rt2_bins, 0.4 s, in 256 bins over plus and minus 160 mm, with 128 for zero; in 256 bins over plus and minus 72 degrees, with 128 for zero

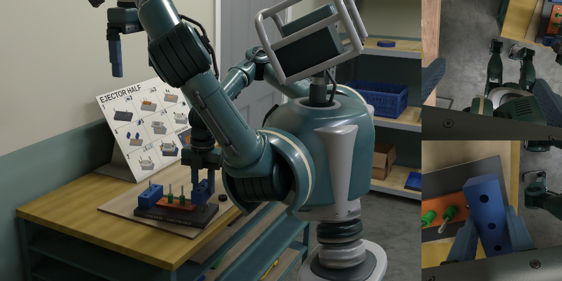R 355 -44 100, 0 0 -100, -99 -17 0, 33. L 347 231 496, 0 0 -100, 0 -100 0, 110. Base. Camera -332 1073 713, 48 -81 -34, -86 -51 0

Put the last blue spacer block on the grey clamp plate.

0 128 128 109 128 128 128 201 128 128 128 128 128 128 0 128 128 128
